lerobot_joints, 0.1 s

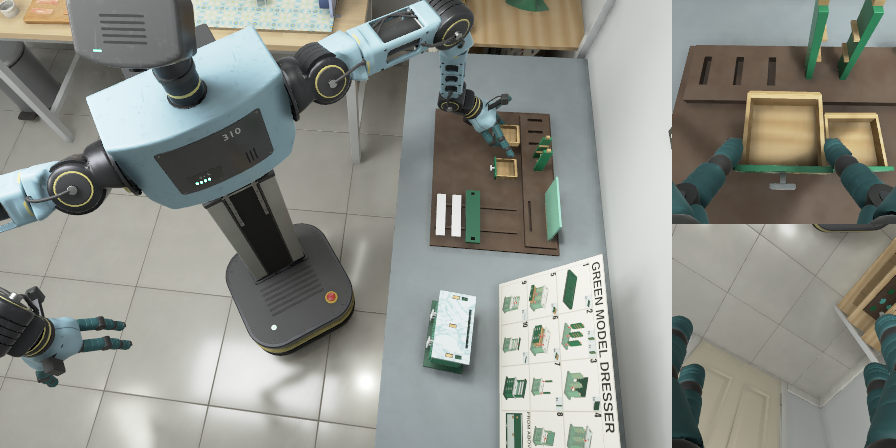R joints 45 102 -26 131 -70 99 126, 314 -353 438, 0 0 -100, 0 100 0, 112, tips 19 -66 131, 19 66 131, -19 66 131, -19 -66 131. L joints 25 94 -118 84 -42 -44 -80, 141 730 100, 42 64 -64, 83 -56 -1, 112, tips 18 92 115, 19 -92 115, -19 -35 132, -19 35 132. Torso joints 862. Base. Camera 673 15 1261, -40 13 -91, 46 88 -7
{"right_j1.pos": 45.5, "right_j2.pos": 102.2, "right_j3.pos": -25.8, "right_j4.pos": 131.1, "right_j5.pos": -70.0, "right_j6.pos": 99.4, "right_j7.pos": 125.5, "right_grip.pos": 100, "right_thumb_x.pos": 18.6, "right_thumb_y.pos": -65.9, "right_thumb_z.pos": 131.2, "right_index_x.pos": 18.6, "right_index_y.pos": 65.7, "right_index_z.pos": 131.2, "right_middle_x.pos": -18.6, "right_middle_y.pos": 65.7, "right_middle_z.pos": 131.2, "right_ring_x.pos": -18.6, "right_ring_y.pos": -65.7, "right_ring_z.pos": 131.2, "left_j1.pos": 25.3, "left_j2.pos": 93.6, "left_j3.pos": -117.5, "left_j4.pos": 83.9, "left_j5.pos": -42.0, "left_j6.pos": -43.9, "left_j7.pos": -80.2, "left_grip.pos": 100, "left_thumb_x.pos": 18.5, "left_thumb_y.pos": 91.9, "left_thumb_z.pos": 115.0, "left_index_x.pos": 18.6, "left_index_y.pos": -92.2, "left_index_z.pos": 115.0, "left_middle_x.pos": -18.6, "left_middle_y.pos": -35.4, "left_middle_z.pos": 132.1, "left_ring_x.pos": -18.6, "left_ring_y.pos": 34.9, "left_ring_z.pos": 132.5, "t1.pos": 861.5, "forward.pos": 0.0, "left.pos": 0.0, "turn_left.pos": 0.0}

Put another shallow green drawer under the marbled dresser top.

{"right_j1.pos": 45.5, "right_j2.pos": 102.1, "right_j3.pos": -25.8, "right_j4.pos": 131.1, "right_j5.pos": -70.0, "right_j6.pos": 99.4, "right_j7.pos": 125.5, "right_grip.pos": 100, "right_thumb_x.pos": 18.6, "right_thumb_y.pos": -65.8, "right_thumb_z.pos": 131.2, "right_index_x.pos": 18.6, "right_index_y.pos": 65.7, "right_index_z.pos": 131.2, "right_middle_x.pos": -18.6, "right_middle_y.pos": 65.7, "right_middle_z.pos": 131.2, "right_ring_x.pos": -18.6, "right_ring_y.pos": -65.7, "right_ring_z.pos": 131.2, "left_j1.pos": 26.6, "left_j2.pos": 108.0, "left_j3.pos": -110.2, "left_j4.pos": 101.5, "left_j5.pos": -38.6, "left_j6.pos": -41.4, "left_j7.pos": -93.7, "left_grip.pos": 100, "left_thumb_x.pos": 18.1, "left_thumb_y.pos": 92.1, "left_thumb_z.pos": 115.2, "left_index_x.pos": 18.6, "left_index_y.pos": -92.6, "left_index_z.pos": 114.7, "left_middle_x.pos": -18.6, "left_middle_y.pos": -20.6, "left_middle_z.pos": 130.4, "left_ring_x.pos": -18.6, "left_ring_y.pos": 18.5, "left_ring_z.pos": 129.9, "t1.pos": 861.5, "forward.pos": 0.1, "left.pos": -0.1, "turn_left.pos": 0.0}
